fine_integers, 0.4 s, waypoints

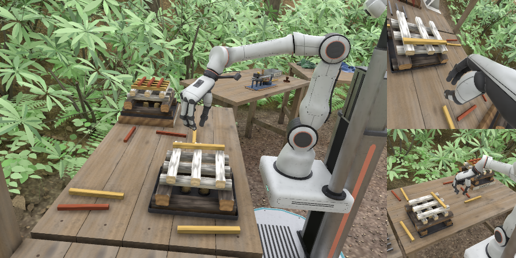R 504 24 142, -4 0 -100, 76 65 -3, 27, tips 21 42 177, 34 90 178, 9 90 178, -14 57 93, -31 55 84. Base. Camera 493 1058 600, 2 -91 -42, -100 -5 6
50415,2364,14249,-12938,-28263,225,2697,2070,4195,17693,3354,9016,17803,903,9029,17752,-1416,5739,9342,-3057,5537,8449,0,0,0

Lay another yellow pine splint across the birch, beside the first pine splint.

51107,-7808,9906,-18732,-24639,663,2716,2091,4153,17695,3352,9023,17802,901,9036,17749,-1420,5737,9352,-2954,5554,8378,0,1,0
